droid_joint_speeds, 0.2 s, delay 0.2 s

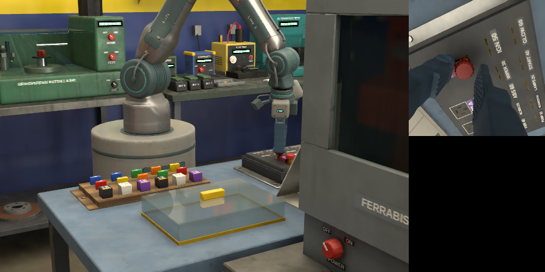R joints -33 25 120 9 38 -24, 393 265 85, -8 6 -99, -76 64 10, 31. Torso joints 222. Base. Camera 1660 -702 499, -85 48 -24, 49 87 0

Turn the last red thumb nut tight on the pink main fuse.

[-0.02, 0.02, -0.03, -0.25, 0.10, -1.80, 0.66, 0.000, 0.000, 0.000, 0.00]
